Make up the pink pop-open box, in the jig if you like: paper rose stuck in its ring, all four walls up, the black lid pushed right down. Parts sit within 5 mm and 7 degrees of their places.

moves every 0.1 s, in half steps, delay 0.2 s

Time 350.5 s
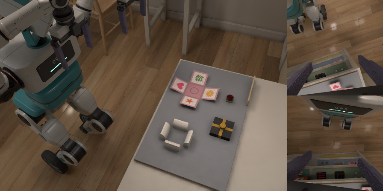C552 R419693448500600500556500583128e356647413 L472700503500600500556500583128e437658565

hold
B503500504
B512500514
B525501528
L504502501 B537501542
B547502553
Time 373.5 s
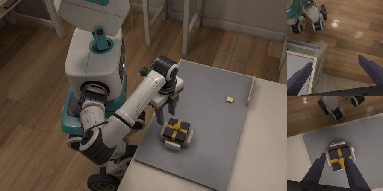C552 R501724394500600499571500570050e451680343 L513700542500600500503500600128e451658575

done
